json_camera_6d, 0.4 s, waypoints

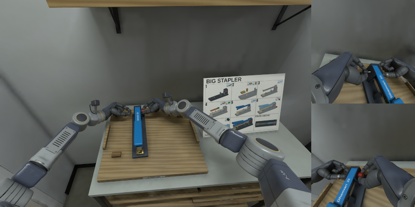R -62 38 753, -84 47 28, -12 -66 74, 4, tips 15 34 124, 16 61 125, 7 45 63, -10 42 56, -22 42 51. L -145 45 748, 89 25 38, 13 66 -74, 2, tips 14 -34 124, 16 -58 126, 7 -45 63, -10 -43 56, -22 -42 51. Base. Camera 611, 0 -75 -66
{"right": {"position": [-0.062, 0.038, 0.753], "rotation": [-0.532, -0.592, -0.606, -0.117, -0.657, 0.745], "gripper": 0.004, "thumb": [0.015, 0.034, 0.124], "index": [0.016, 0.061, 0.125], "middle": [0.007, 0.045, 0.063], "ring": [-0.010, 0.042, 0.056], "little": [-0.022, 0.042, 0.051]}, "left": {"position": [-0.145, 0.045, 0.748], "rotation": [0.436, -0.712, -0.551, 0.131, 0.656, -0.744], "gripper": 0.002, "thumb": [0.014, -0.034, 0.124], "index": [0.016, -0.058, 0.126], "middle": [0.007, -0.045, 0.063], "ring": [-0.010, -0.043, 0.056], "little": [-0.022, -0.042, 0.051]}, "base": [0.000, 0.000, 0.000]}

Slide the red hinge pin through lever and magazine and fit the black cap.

{"right": {"position": [-0.062, 0.038, 0.753], "rotation": [-0.531, -0.592, -0.606, -0.117, -0.657, 0.745], "gripper": 0.000, "thumb": [0.017, 0.051, 0.117], "index": [0.019, 0.043, 0.119], "middle": [0.007, 0.045, 0.063], "ring": [-0.011, 0.042, 0.057], "little": [-0.021, 0.041, 0.052]}, "left": {"position": [-0.136, 0.045, 0.749], "rotation": [0.436, -0.712, -0.551, 0.131, 0.655, -0.744], "gripper": 0.000, "thumb": [0.017, -0.051, 0.118], "index": [0.020, -0.040, 0.119], "middle": [0.007, -0.045, 0.063], "ring": [-0.010, -0.043, 0.056], "little": [-0.021, -0.041, 0.051]}, "base": [0.000, 0.000, 0.000]}
